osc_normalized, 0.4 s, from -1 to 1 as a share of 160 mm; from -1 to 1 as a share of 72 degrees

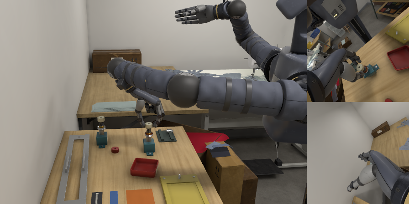R 462 -293 461, 91 37 -17, 37 -93 -4, 96, tips 15 -12 123, 21 106 124, 4 106 125, -13 107 122, -28 104 102. L 533 50 107, -1 -1 -100, 98 20 -1, 29, tips 15 -25 124, 24 -68 125, 6 -69 125, -10 -40 66, -21 -40 60. Base. Camera 345 1055 545, 16 -93 -33, -98 -17 1

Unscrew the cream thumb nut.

[0.000, 0.000, 0.000, 0.000, 0.000, 0.000, -1.00, 0.000, 0.000, 0.000, 0.000, 0.000, 0.000, 0.000, 0.000, 0.000, 0.000, 0.000, 0.000, 0.000, 0.000, 0.000, 0.000, 0.000, 0.000, 0.000, 0.000, 0.000, 0.54, 0.000, -0.036, 0.000, 0.000, 0.029, 0.000, 0.000, 0.028, 0.000, 0.000, 0.000, 0.000, 0.000, 0.000, 0.000, 0.000, 0.000, 0.000]
